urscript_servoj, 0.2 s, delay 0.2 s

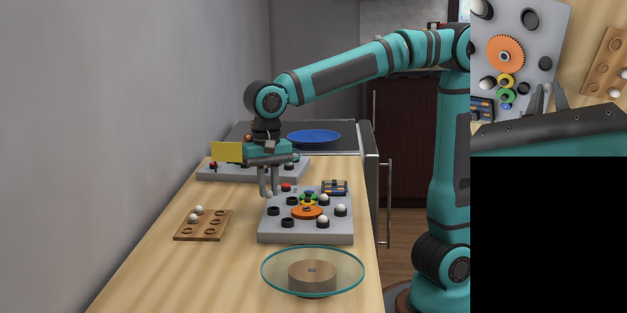R joints -37 -7 109 0 77 94, 480 315 935, 0 1 -100, 84 55 0, 19. Camera 142 1534 1392, 31 -91 -28, -95 -31 -6
servoj([-0.6424, -0.1162, 1.9077, 0.0039, 1.3428, 1.6358])
rq_move(210)

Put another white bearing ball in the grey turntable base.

servoj([-0.6403, -0.2170, 2.0065, 0.0030, 1.3467, 1.5438])
rq_move(254)
